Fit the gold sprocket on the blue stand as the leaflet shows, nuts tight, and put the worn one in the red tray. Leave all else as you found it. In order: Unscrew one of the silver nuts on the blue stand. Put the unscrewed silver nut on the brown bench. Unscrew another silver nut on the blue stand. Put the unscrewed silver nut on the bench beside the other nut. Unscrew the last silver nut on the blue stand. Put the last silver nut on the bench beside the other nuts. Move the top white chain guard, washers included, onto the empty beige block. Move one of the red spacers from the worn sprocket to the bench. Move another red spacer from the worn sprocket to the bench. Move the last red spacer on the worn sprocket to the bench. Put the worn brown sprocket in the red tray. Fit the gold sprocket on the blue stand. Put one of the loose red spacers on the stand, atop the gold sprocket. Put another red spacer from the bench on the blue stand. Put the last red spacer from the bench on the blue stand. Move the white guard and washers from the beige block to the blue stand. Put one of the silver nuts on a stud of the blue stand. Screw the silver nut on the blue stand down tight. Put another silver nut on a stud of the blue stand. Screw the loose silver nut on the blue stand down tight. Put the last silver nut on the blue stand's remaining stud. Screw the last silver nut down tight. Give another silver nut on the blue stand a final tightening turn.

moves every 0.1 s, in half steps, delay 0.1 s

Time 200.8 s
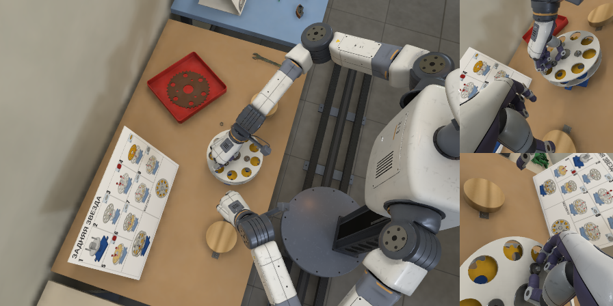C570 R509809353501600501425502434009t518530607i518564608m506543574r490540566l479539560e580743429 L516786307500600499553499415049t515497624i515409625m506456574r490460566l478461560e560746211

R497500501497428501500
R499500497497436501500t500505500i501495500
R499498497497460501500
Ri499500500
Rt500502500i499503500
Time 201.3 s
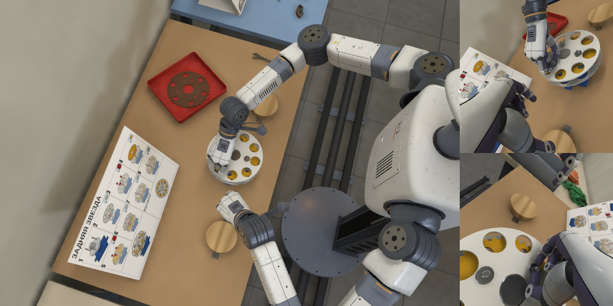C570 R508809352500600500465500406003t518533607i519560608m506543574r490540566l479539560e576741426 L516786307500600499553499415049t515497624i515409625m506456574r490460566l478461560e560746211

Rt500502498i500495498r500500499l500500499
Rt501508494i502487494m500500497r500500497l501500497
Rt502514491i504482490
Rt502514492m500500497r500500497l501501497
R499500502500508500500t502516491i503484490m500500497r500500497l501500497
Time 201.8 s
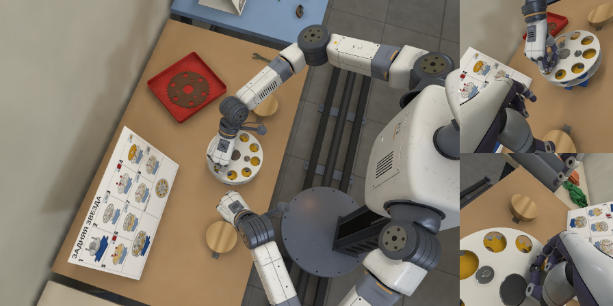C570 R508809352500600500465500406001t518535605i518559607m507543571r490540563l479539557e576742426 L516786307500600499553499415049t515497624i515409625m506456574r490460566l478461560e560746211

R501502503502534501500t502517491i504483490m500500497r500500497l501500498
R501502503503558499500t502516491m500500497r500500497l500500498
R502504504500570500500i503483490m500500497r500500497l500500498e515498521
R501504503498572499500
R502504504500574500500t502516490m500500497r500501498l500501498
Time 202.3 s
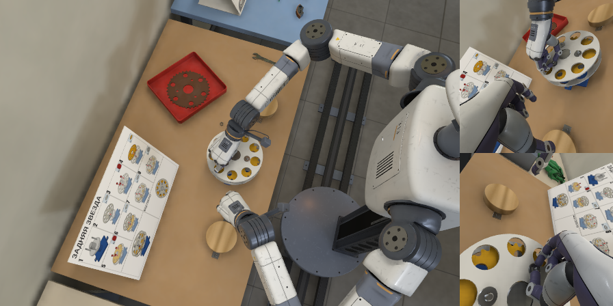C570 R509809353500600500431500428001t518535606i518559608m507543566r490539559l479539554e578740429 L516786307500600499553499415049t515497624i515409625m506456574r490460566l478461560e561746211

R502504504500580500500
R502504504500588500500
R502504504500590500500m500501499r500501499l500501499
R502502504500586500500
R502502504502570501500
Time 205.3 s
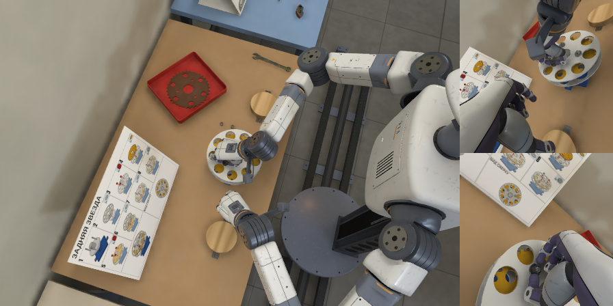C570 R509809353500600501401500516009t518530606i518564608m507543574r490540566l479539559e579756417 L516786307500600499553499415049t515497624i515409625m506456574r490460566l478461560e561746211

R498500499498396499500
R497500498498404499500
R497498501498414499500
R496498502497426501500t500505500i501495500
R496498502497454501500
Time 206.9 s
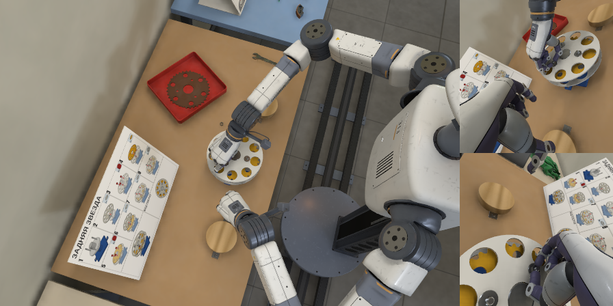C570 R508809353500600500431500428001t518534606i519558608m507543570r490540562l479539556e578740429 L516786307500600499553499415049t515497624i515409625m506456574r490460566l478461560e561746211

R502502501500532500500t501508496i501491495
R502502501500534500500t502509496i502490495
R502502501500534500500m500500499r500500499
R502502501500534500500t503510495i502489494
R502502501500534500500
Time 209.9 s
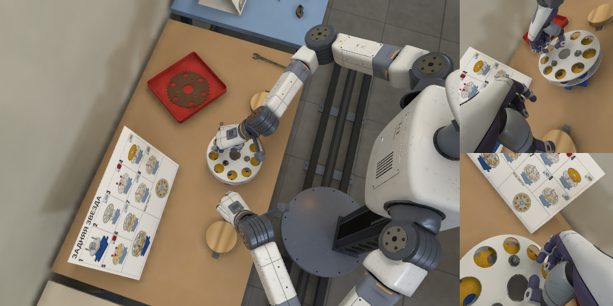C570 R511802366500600500400500494011t517528606i517566608m506543574r490540566l479539560e587745437 L516786307500600499553499415049t515497624i515409625m506456574r490460566l478461560e561746211

R517500609500508500500
R516508607500506500500
R516520604500506500500e559484546
R513546586500506500500e547494531
R508578555e528516508
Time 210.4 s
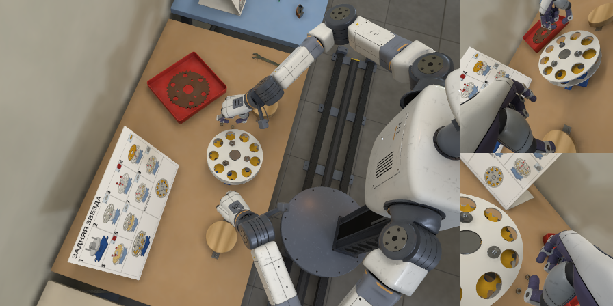C570 R515803391500600500400500499011t517528606i517566608m506543574r490540566l479539560e600742448 L516786307500600499553499415049t515497624i515409625m506456574r490460566l478461560e561746211

R503600525e512536489
R500602507e502544478
R500586500e500540477
R501566498e498532480
R502542501
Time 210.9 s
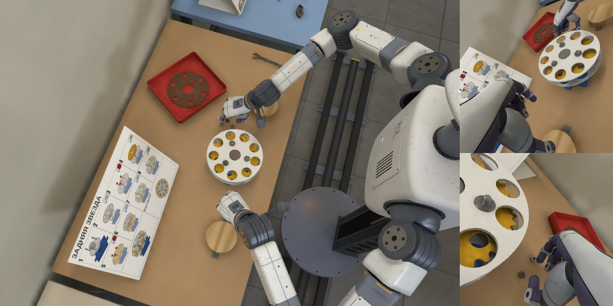C570 R516825399500600500400500501011t517528606i517566608m506543574r490540566l479539560e604749446 L516786307500600499553499415049t515497624i515409625m506456574r490460566l478461560e560746211

hold
hold
hold
hold
R498512499500502500500
R498524499
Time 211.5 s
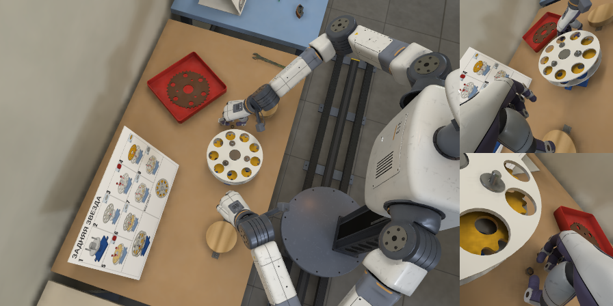C570 R516831399500600500400500501011t517528606i517566608m506543574r490540566l479539560e604752444 L516786307500600499553499415049t515497624i515409625m506456574r490460566l478461560e560747211

R498528499500502500500
R500522500t501505500i501495500
R500512500
Rt500504500i501494500
Ri500495500
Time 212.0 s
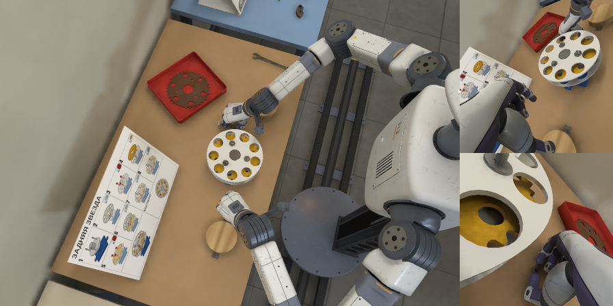C570 R516836399500600500400500502006t518532606i518562608m506543574r490540566l479539560e603754442 L516786307500600499553499415049t515497624i515409625m506456574r490460566l478461560e560746211

Ri500495500
Rt500502500i501495500
Rt500500499i500499499
Rt501502498i501498498m500500497r500500497l500501498
Rt501503497i501497497l501500497
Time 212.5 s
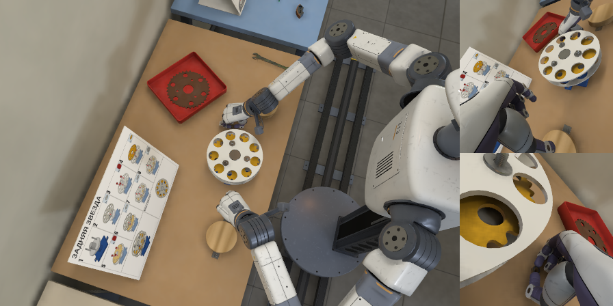C570 R516836399500600500400500502002t517533606i519557608m506543574r490540566l479539560e603754442 L516786307500600499553499415049t515497624i515409625m506456574r490460566l478461560e560746211

Rt501505498i501495498m500500497r500500497l501501497
R500498500t500504499m500500497r500500497l501501497
Rm500500497r500500497
R500494500m500500497r500500497l500500498
R500484500m500500497r500500497l500500498
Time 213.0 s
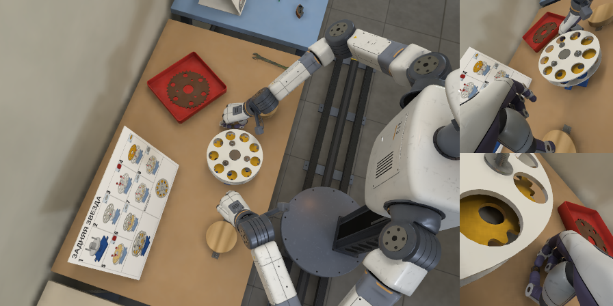C570 R516836399500600500400500502002t518534606i519558608m507543569r490540561l479540555e604754442 L516786307500600499553499415049t515497624i515409625m506456574r490460566l478461560e560747211

R499470502
R499452502m500500497r500501498l500501498
R498432499
R500410500e499456525
R500394496m500501498r499501499l500501498e497446528
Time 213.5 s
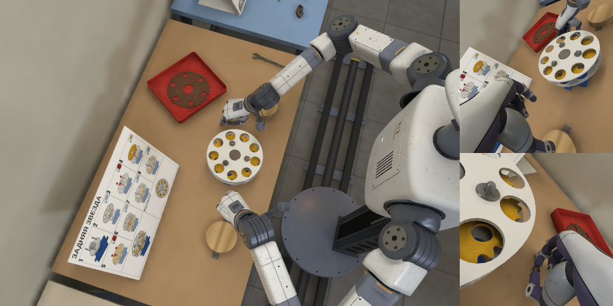C570 R516826399500600500400500502002t518534606i519558608m507543565r491541558l479541552e604750445 L516786307500600499553499415049t515497624i515409625m506456574r490460566l478461560e560746211

R505394484500496500500
R510404464500490500500
R518436433501476498500m500501500r500501499
R524470404499462497500
R528494390498452499500e467498482
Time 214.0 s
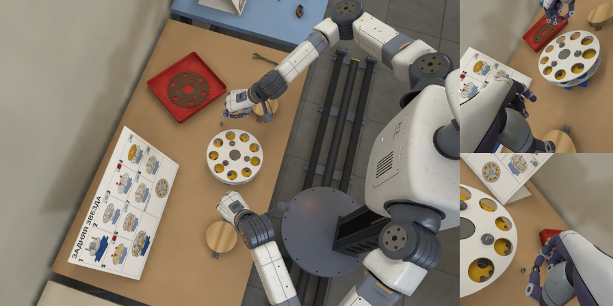C570 R519802389500600501400500491002t518534606i519558608m507545563r490542556l478542551e601740449 L516786307500600499553499415049t515497624i515409625m506456574r490460566l478461560e560747211

R528500390500450500500
R529504393500452500500
R528504402500456500500
R522504422498466499500
R515504446498476499500
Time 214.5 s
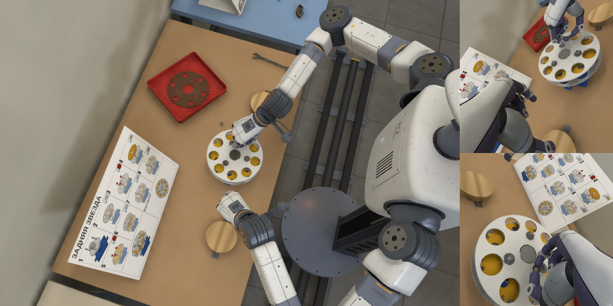C570 R525802364500600501411500454002t518534606i519558608m507545563r490542556l478542550e593741444 L516786307500600499553499415049t515497624i515409625m506456574r490460566l478461560e560747211

R505502473500488500500
R504500490
hold
R502500501498500499500
hold
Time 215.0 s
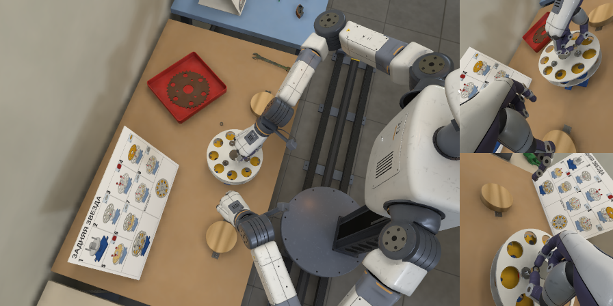C570 R527802357500600501417500445002t518534606i519558608m507545563r490542556l478542550e590742441 L516786307500600499553499415049t515497624i515409625m506456574r490460566l478461560e560747211

hold
hold
R497506501
R497512501
R498516499
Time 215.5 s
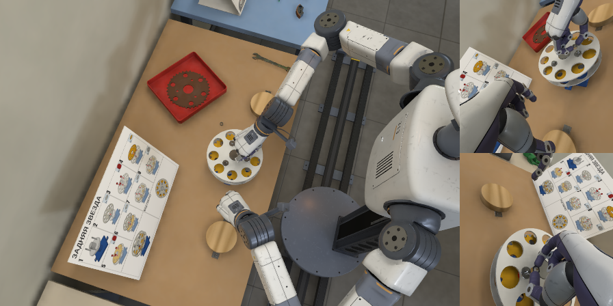C570 R527803357500600500417500444002t518534606i519558608m507545563r490542556l478542550e590742441 L516786307500600499553499415049t515497624i515409625m506456574r490460566l478461560e560747211

R498516499
R498514499
R500510500
R500508500
R500508500
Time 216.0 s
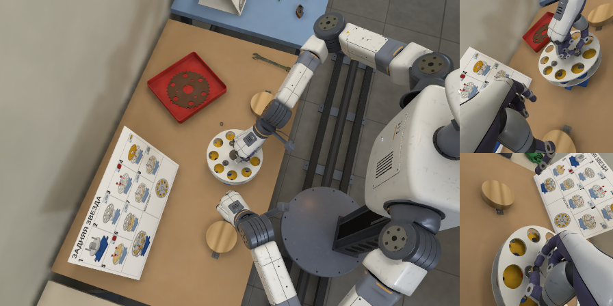C570 R527806357500600500417500444002t518534606i519558608m507545563r490542556l478542550e591744440 L516786307500600499553499415049t515497624i515409625m506456574r490460566l478461560e560747211

R500508500
R500508500500504500500
R500506500500522500500e503514492
R499502502500542500500
R499502502500554500500
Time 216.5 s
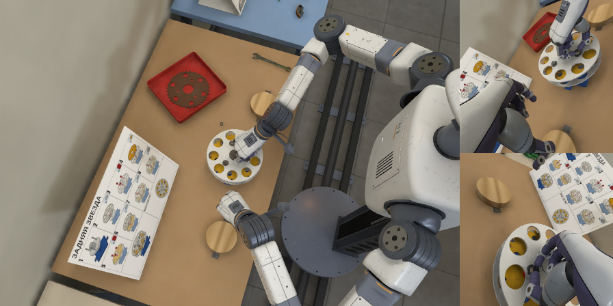C570 R527807357500600500412500453002t518534606i519557608m507545563r490542556l478542550e591746439 L516786307500600499553499415049t515497624i515409625m506456574r490460566l478461560e560746211

R499502502502558501500
R499502502502556501500
R499502502500552500500t500503498i500496498e493532470
R499502502500536500500t500501499i500499499
Rt500499500i500501500
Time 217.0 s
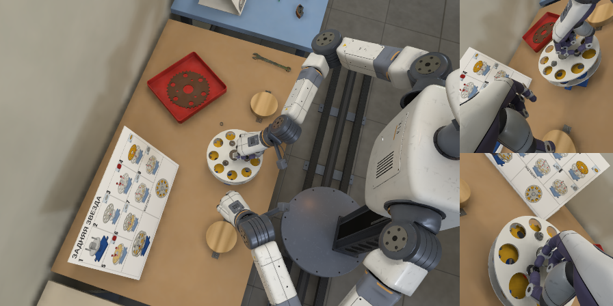C570 R527807357500600500400500498002t518534606i518557608m507545563r490542556l478542550e591755433 L516786307500600499553499415049t515497624i515409625m506456574r490460566l478461560e560746211

Rt500496501i500503500
Rt500495501i500505500
Rt500496501
Rt500499499i500504500m500500501r500500501l500500501
Rt500501499i499502500m500499505r500500503l500498504
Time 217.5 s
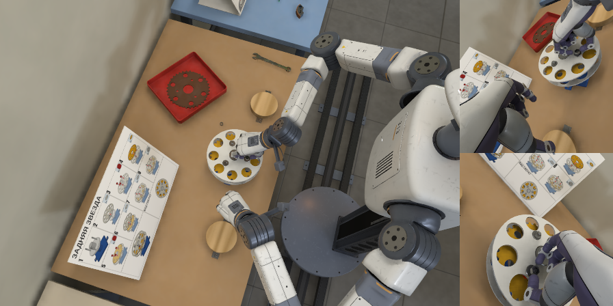C570 R527808357500600500400500501010t518529607i519562608m507545563r490542556l478542550e591756431 L516786307500600499553499415049t515497624i515409625m506456574r490460566l478461560e560747211

Rm500500506r500499503l501497504
Rm500500506r500498507l500499503
Rm500500505l500500502
Rm500499505r500500504l500500502
Rr500500502
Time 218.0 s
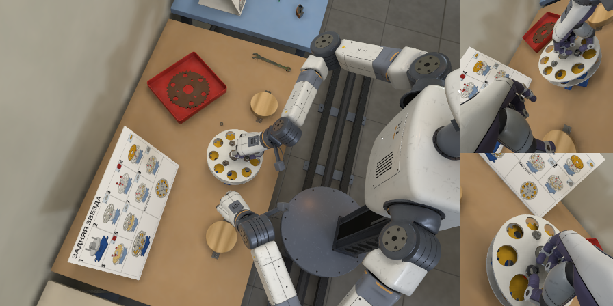C570 R527808357500600500400500501009t518530606i518564608m507544572r490540564l478540556e591756431 L516786307500600499553499415049t515497624i515409625m506456574r490460566l478461560e560747211

Rr500500502l500500502
R508500486
R522500464l500500502
R527500484
R516500543
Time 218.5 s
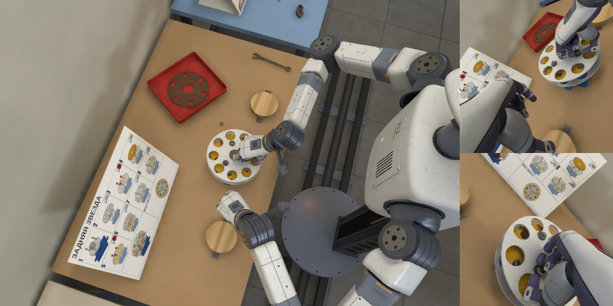C570 R530808353500600500400500501009t518530606i518564608m507544574r490540566l478540558e591758429 L516786307500600499553499415049t515497624i515409625m506456574r490460566l478461560e560747211

R491500572l501500501e531472549
R464502565
R454502537
R468504487l500499501
R504502437
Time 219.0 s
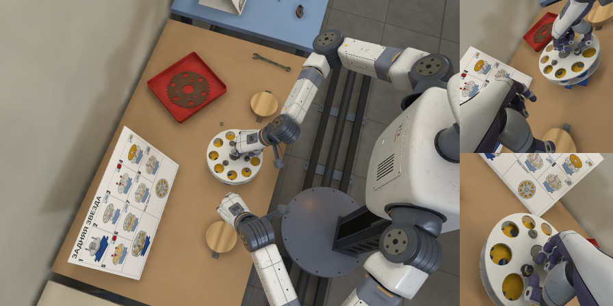C570 R526808359500600501400500501009t517529606i518564608m507544574r490540566l479540559e592755433 L516786307500600499553499415049t515497624i515409625m506456574r490460566l478461560e561746211

R530498443e488516474
R533498492e514500516
R521500560e537482554
R495500584
R466502566
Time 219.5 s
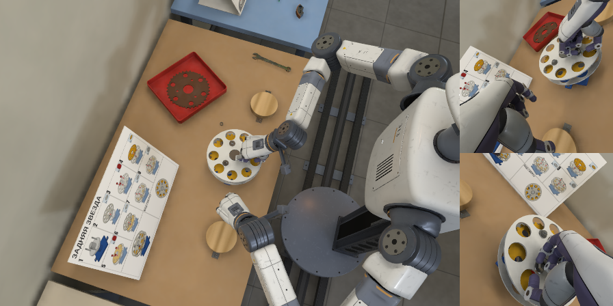C570 R531807355500600498400500498010t518530606i519565608m507544574r490540566l479539560e592756432 L516786306500600500553500415049t515497624i515409625m506456574r490460566l478461560e561746211

R455504535
R477502450
R505500423
R533498438e488514474
R539498482t509500500
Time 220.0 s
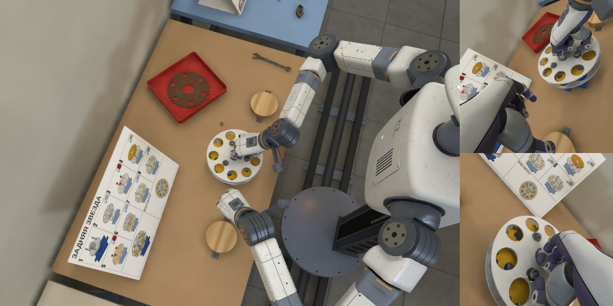C570 R527808355500600500400500501009t511530607i518564608m507544574r490540566l479539560e589757429 L516786308500600499553499415049t515497624i515409625m506456574r490460566l478461560e560747212

R521500558t504500500
R494502581t501500500
R470504564
R467502501i500497499
R477498434i500499500e454510448
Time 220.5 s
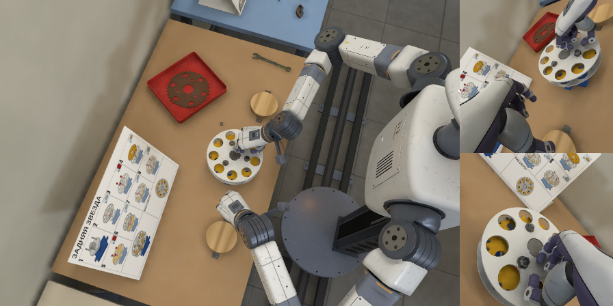C570 R527808363500600500400500501009t518530606i518565608m507544574r490540566l479539560e594755435 L516786308500600499553499415049t515497624i515409625m506456574r490460566l478461560e561746211

R503498415
R530498441
R535502505
R523502569
R496500582
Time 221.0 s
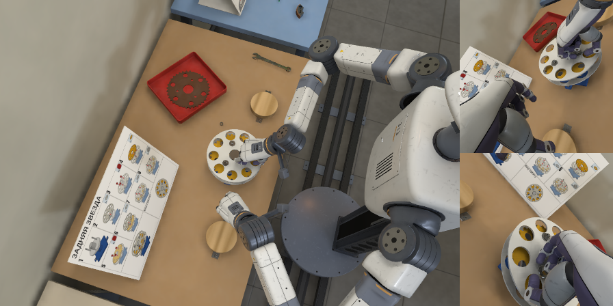C570 R530808354500600500400500501009t518530606i518564608m507544574r490540566l479539560e590758429 L516786306500600500553500415049t515497624i515409625m506456574r490460566l478461560e561746211

R467502564e508474529
R465504511
R477502439
R504500418
R530496443
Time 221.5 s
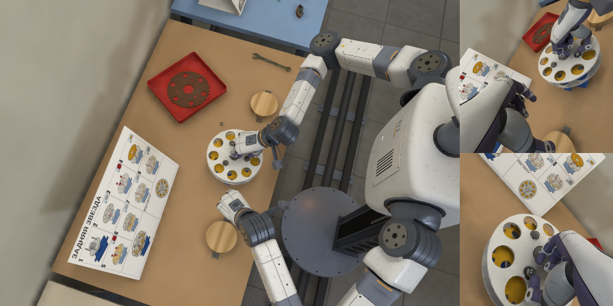C570 R526809356501600500400501501011t514528607i518564608m507544574r490540566l479539560e590755431 L516786308500600499553499415049t515497624i515409625m506456574r490460566l478461560e560746211

R535500505e516500517
R524502567e538480556
R495500584
R467504564
R460506527
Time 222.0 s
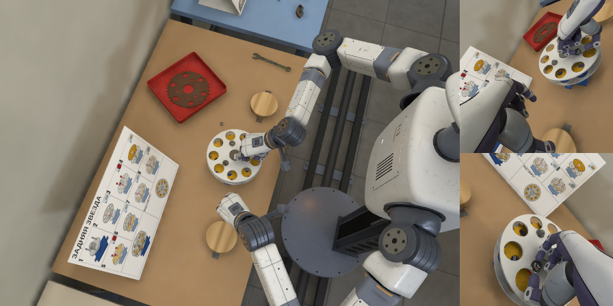C570 R529808360500600501400500500010t518530606i518566609m507544574r490540566l479539560e592755433 L516786306500600500553500415049t515497624i515409625m506456574r490460566l478461560e561746211

R476500443
R506500419
R532498440e488514474
R537500490
R520502562
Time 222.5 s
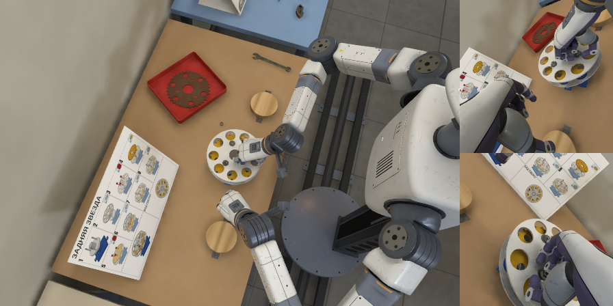C570 R529808351500600500400500501009t517529606i518564608m507544574r490540566l479539560e588757428 L516786307500600499553499415049t515497624i515409625m506456574r490460566l478461560e560746211

R496502582
R466502566
R455504535
R472502473i498499499e463504461
R504502432
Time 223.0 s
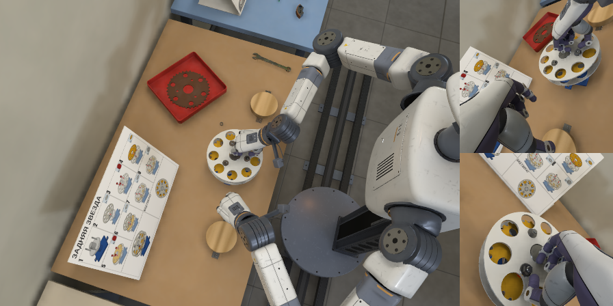C570 R526808360500600500400500501009t517529606i518564608m507544574r490540566l479539560e592755434 L516786307500600499553499415049t515497624i515409625m506456574r490460566l478461560e561746211

R530496443
R535498493t504501499
R521500558
R495502580t500501500
R467502562t499500500
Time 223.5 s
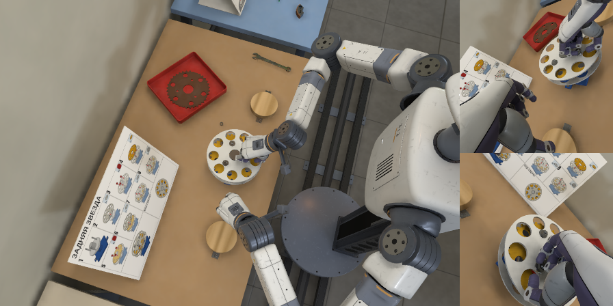C570 R531808355500600498400500498009t518530606i520564608m507544574r490540566l479539560e593756433 L516786306500600500553500415049t515497624i515409625m506456574r490460566l478461560e561746211

R455504535e482486496
R465502492e466500467
R503502443e469516455
R529498450t503501500
R534498491t506502499
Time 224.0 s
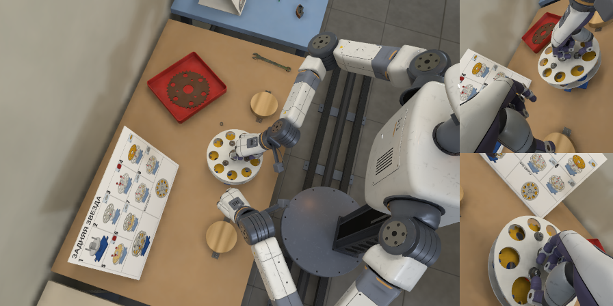C570 R527808355500600500400500501010t515529607i518564608m507544574r490540566l479539560e589756429 L516786309500600499553499415049t515497624i515409625m506456574r490460566l478461560e560747212

R523500547t502501500
R496500568
R467504557t499500500
R457504532i499499500e484488495
R478502463i500499500e465504462
